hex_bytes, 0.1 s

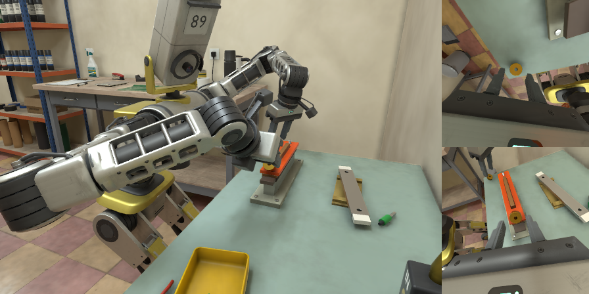R 90 237 578, 42 59 69, 85 0 -52, 44. L 181 297 921, -16 95 26, -86 0 -51, 44. Base. Camera 1197, 0 34 94, 100 1 0

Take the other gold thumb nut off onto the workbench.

7FE80C8678008008009A98027F786480080080098E800800800
